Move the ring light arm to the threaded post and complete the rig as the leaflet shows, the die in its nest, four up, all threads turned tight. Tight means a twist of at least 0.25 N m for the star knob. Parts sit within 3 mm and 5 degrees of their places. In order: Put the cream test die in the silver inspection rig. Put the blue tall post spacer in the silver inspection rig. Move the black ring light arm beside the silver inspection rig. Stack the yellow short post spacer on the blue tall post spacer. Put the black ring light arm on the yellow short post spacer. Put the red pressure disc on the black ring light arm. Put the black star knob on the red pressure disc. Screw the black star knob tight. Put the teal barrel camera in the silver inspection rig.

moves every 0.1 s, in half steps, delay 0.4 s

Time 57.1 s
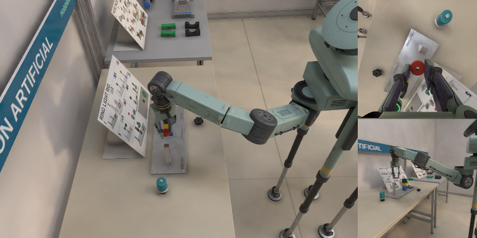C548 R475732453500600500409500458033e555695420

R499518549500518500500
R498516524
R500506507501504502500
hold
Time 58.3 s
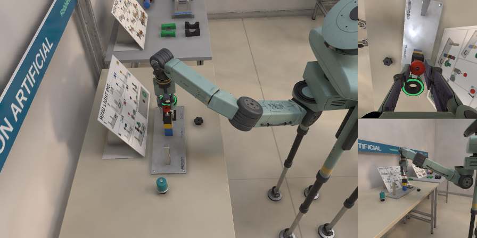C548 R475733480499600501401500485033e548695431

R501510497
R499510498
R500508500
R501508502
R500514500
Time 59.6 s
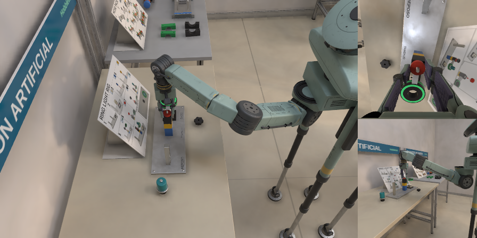C548 R476740480500600500401500485041e548698429

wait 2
R509474504500504500512
R522450510501508502500
R552446525501512502500e520478490
R579464539500516500500
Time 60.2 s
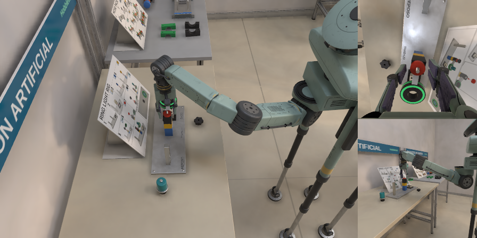C548 R476740480500600500401500485053e548698429

R595492546499516498500
R595514546499514498500
R588544543502514499500
R581568538502514499500
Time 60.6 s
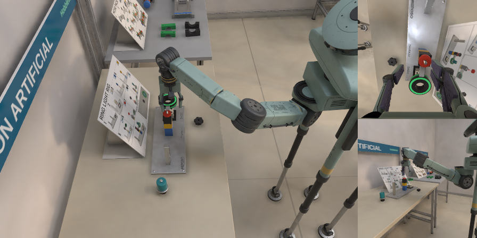C548 R486731485499600500400499493064e552694427

R561588529501514497500
R543598521501514497500e491544477
R524602513502514499500
R517600509502512499500
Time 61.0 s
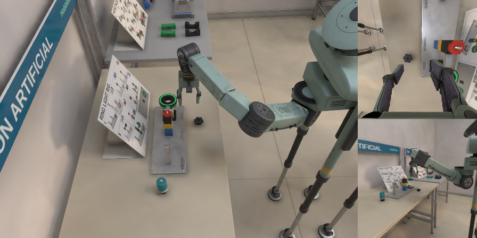C548 R504739493499600500400499504064e556694420

R509580504502510499500
R504556502
R500530500500504500500
R500512500500502500500
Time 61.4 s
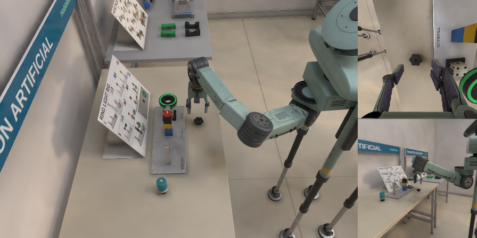C548 R510759496500600500401499513064e554702417

hold
hold
hold
R502518499
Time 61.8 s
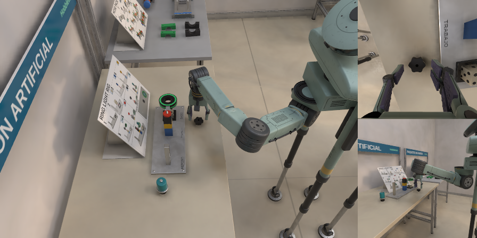C548 R511767496500600501401500516064e553706416

R502534499500502500500
R502538499
R500530500
R501518502
hold
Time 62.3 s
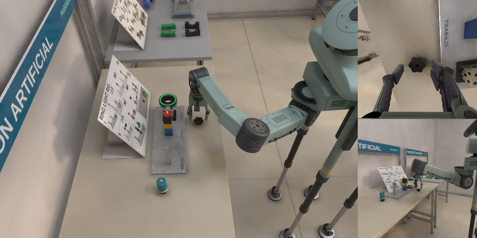C548 R511769496500600501401500516064e553707416

hold
R500498500500500500460
R500498500500500500460
R500500500500500500460
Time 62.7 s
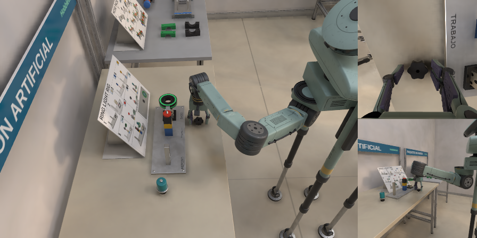C548 R511775496500600501401500517064e552709415

R500500500500500500460
R500500500500500500460
R500500500500500500460
R500500500500500500490
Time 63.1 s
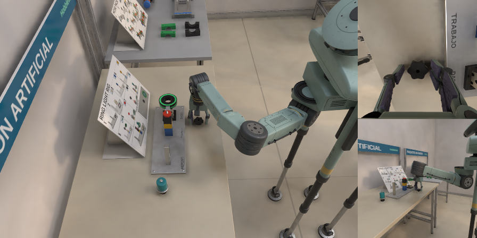C548 R511775496500600501401500517055e552709415

R500500500500500500490
R500500500500500500490
hold
hold
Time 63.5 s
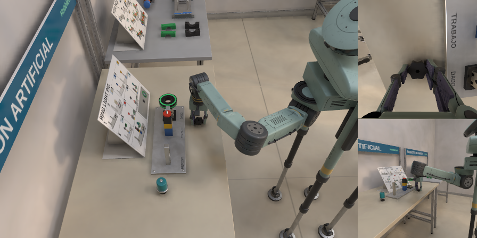C548 R511775496500600501401500517042e552709415

hold
R499472498
R497440499
R493412497500496500500e509466507
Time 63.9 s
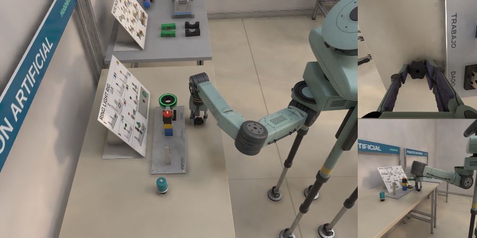C548 R511775496500600501401500517041e552709415

R487398494500494500500e509462511
R477396488500488500500e509458515
R465398484499482498500e507456519
R452408478499474498500e503460524
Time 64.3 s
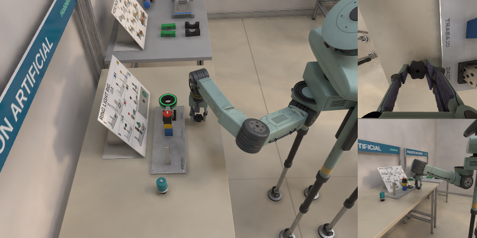C548 R511764496500600501401500516041e554704416

R440420473500468500500e499464526
R432440468498462501500e494474529
R429460468498462501500
R429474468498462501500
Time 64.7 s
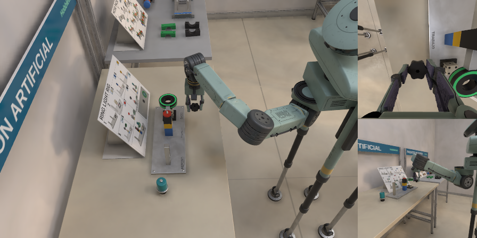C548 R504743493500600501400500504041e555696419

R429478468499462503500
R435482469499462503500
R441488472498464501500
R454498478498472501500
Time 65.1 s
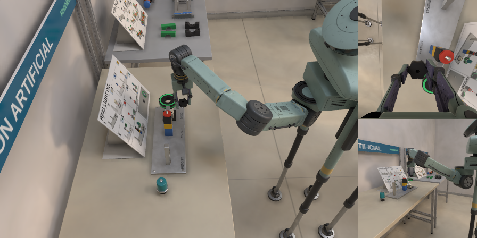C548 R490733487501600501403501478041e553692426

R468506486499480503500
R484508493
R493502497500496500500
hold
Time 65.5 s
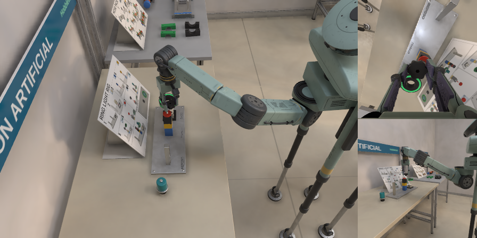C548 R478730481500600500411501455041e550692432

R500500500
hold
hold
hold
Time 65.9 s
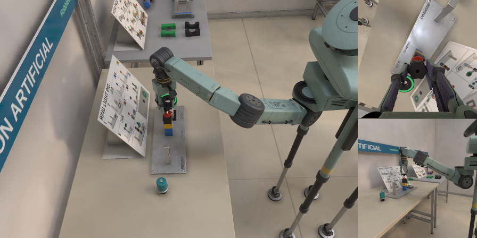C548 R475731480500600500413500450041e549692432

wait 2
R500504500
R500510500
R500512500
R500510500
R500508500
R502508499
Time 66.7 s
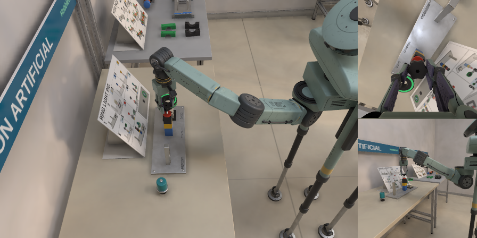C548 R475732480500600500413500450041e549692432

R500508500
R500508500
R500508500
R500508500
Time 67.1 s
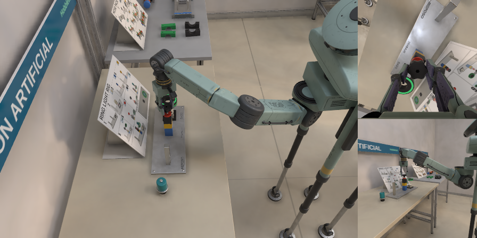C548 R476734480500600500413500450041e549693431

R500506500
hold
hold
R500506500500546500500
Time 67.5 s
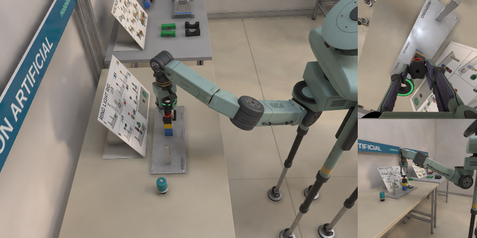C548 R476735480500600500413500450041e549694431

R500506500500590500500
R500506500500614500500
R500506500500616500500
R500506500500616500500
R499506498500614500500
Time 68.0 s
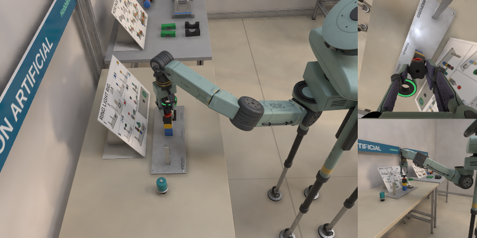C548 R476735480500600500401500488041e548695430

R499506498501616502500
R499506498501618502500
R499506498501616502500
R500506500501616502500
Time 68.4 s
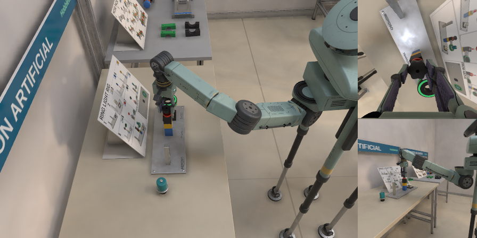C548 R476735480500600500417500555041e547699430

R500506500501616502500
R498506501501616502500
R497506499500618500500
R497506499500616500500e501506497
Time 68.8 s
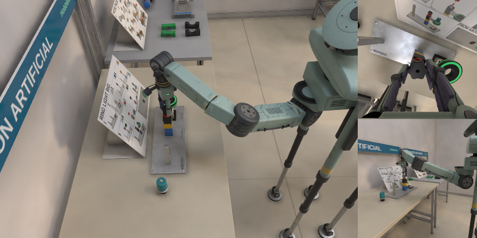C548 R476735480500600500483500599041e545702430

R497506499500618500500
R498506501500616500500
R498506501500614500500
R500506500500614500500e501504497
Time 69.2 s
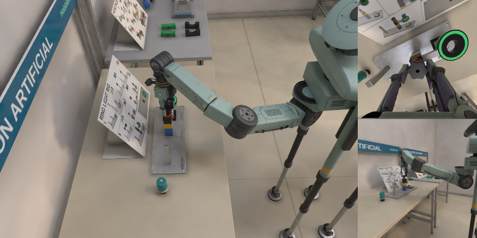C548 R475735480500600500560500580041e544704430

R500506500500614500500e507490496
R498506501500616500500
R498506501500616500500
R500506500501616502500
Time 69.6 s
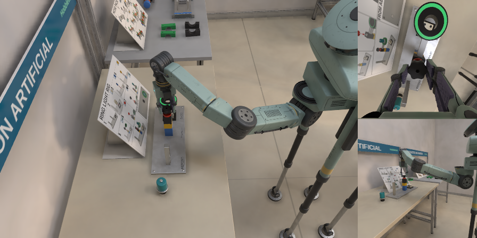C548 R475736480500600500599500511041e544705430

R500506500501616502500e501498497
R500506500501614502500e505490497
R500506500501618502500
R500506500501616502500
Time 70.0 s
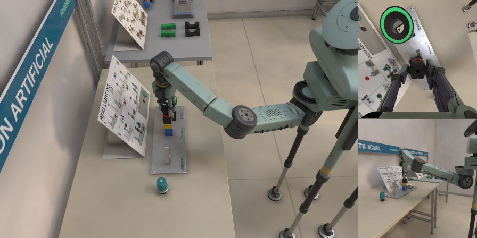C548 R475736480500600500569500428041e544705430

R500506500501614502500
R500506500500610500500
R500506500500570500500
hold
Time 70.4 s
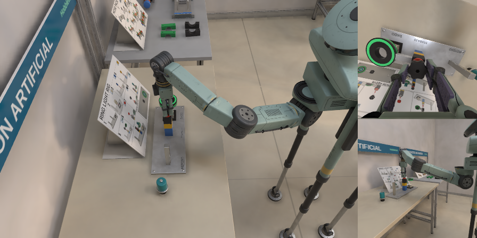C548 R475736480500600500506500400041e544705430

hold
hold
R500506500500502500513
hold
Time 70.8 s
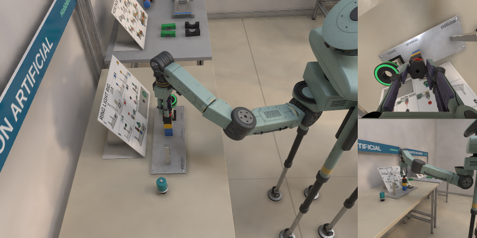C548 R476736480500600500456500410041e544706430

hold
hold
R500498500
hold
R500500500500474500500
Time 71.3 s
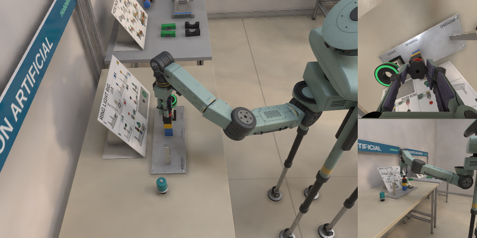C548 R475736480500600500455500411048e544707429

R500500500500432500500
R500500500500400500500
R500498500500388500500
R500498500500384500500
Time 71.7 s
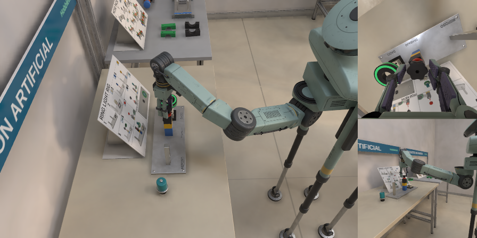C548 R475736480500600500461500408054e544706429

R500500500502384499500
R500500500503386501500
R500500500500386500500
R500500500500384500500
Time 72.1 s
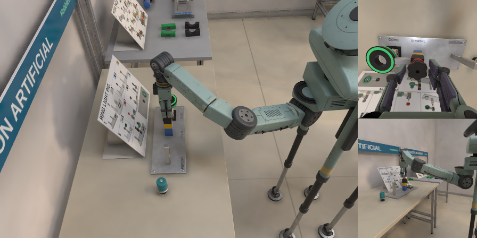C548 R475736480500600500525500403054e545704430

R498500501500382500500
R500500500500384500500
R500498500502386499500
R500500500502384499500
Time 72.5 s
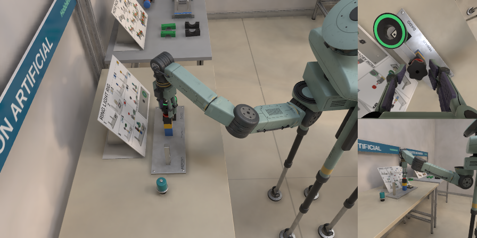C548 R475736480500600500588500452054e546701430

R499500498500382500500
R501500497500382500500
R500498500500384500500
R500500500500386500500e503494501
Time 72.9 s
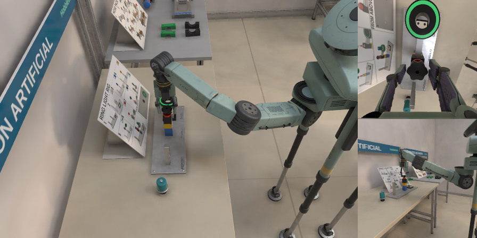C548 R475736480500600500595500531054e547697430

R500500500500388500500
R500500500502384499500e501500497
R500498500502386499500e498508497
R500500500500384500500
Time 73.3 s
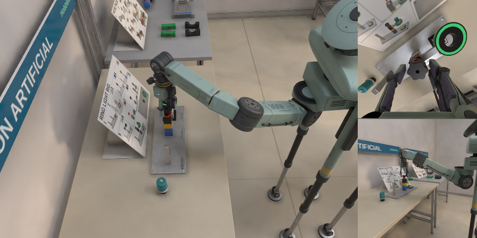C548 R475736480500600500541500591054e549694431

R500502500500386500500e503496501
R500498500500386500500e500500500
R500498500500384500500
R500500500500384500500e498502501
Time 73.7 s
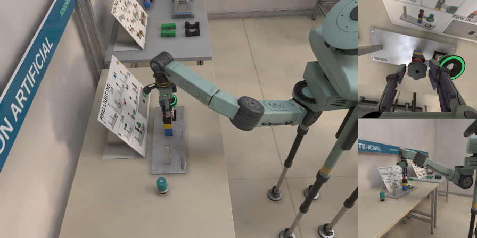C548 R475736480500600501461499592054e549694430

R501500502502384499500
R500502500502386499500e501496502
R499500498500386500500
R500500500500408500500
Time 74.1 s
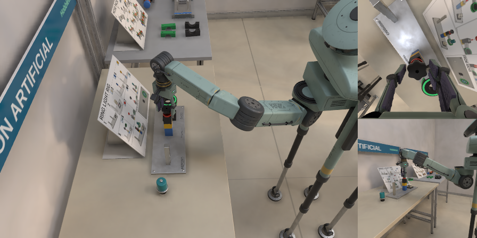C548 R475736480499600500406499534054e549694431

R500498500500452500500
hold
hold
R500502500500502500460
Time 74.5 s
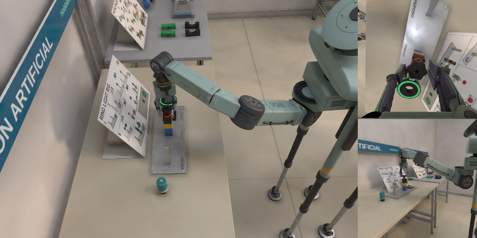C548 R475736480499600500411500455054e550691431

R500500500500502500460
R500500500500500500460
R500500500500500500460
R499500498500500500460
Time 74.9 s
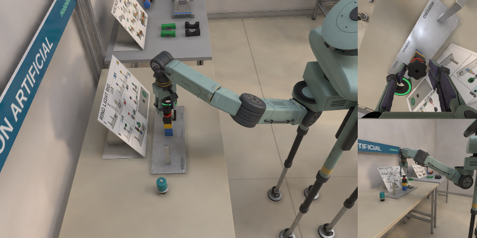C548 R475736480499600500417500445054e550691431

R499500498500500500490
R499500498500500500490
R499500498500500500490
R499500498500524500500
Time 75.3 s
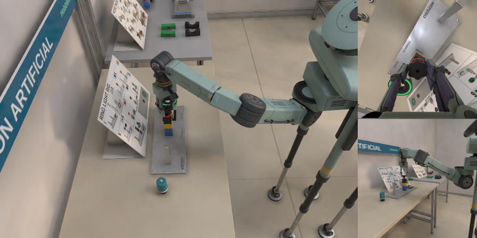C548 R476736480500600500416500445042e550691431

R499500498500568500500
R499500498500604500500
R499500498500616500500
R499500498500616500500
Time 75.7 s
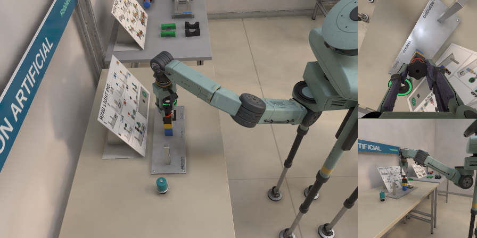C548 R476736480500600500416500446041e550691431

R499500498499616503500
R497500499499616503500
R497500499500616500500
R497500499501616502500
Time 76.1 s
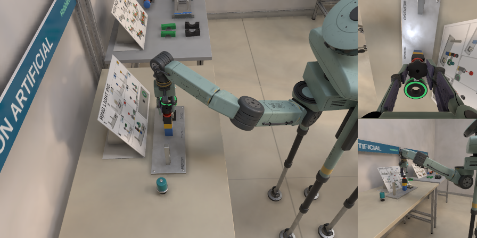C548 R476736480500600500401500514041e548695430

R497500499501620502500
R497500499499618503500
R498500501501618502500
R498500501501618502500
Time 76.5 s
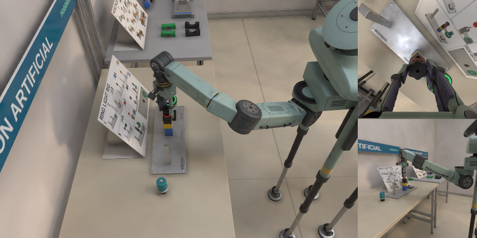C548 R476736480500600500443500582041e547699430

R498500501501618502500
R498500501501616502500
R498500501501618502500
R498500501501616502500e501502497
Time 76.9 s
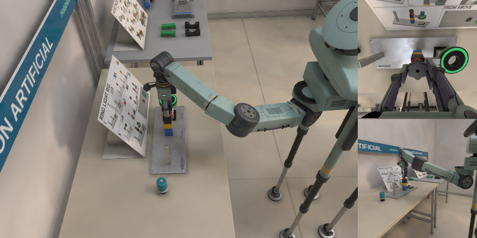C548 R476736480500600500523500597041e545702429

R498500501501616502500
R500500500501618502500
R500500500501618502500
R500500500501616502500e505492497
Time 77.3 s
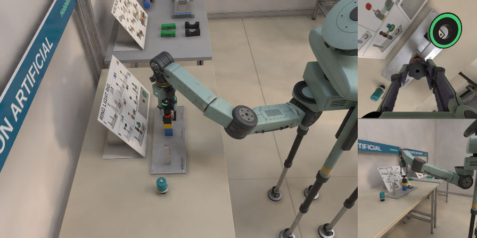C548 R475736480500600500587500548041e544704430

R500500500501616502500
R500500500501618502500
R500500500501620502500
R500500500501616502500e501504497
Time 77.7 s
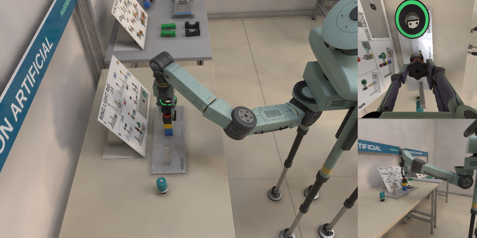C548 R475736480500600500591500458041e544705430

R500500500501616502500e507488496
R500500500501618502500
R500502500501618502500
R499500498501592502500
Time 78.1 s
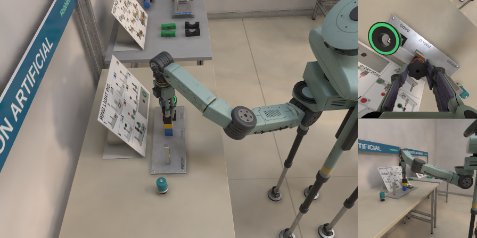C548 R475736480500600500540500408041e544706430

R499500498501546502500
R499500498501514502500
hold
hold
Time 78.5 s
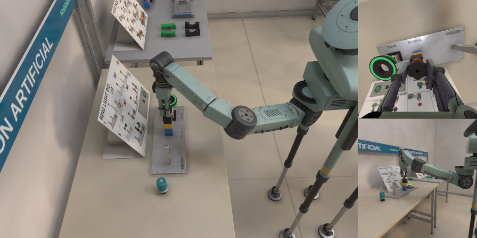C548 R475736480500600500460500408041e544706430

R499500498500498500513
hold
hold
hold
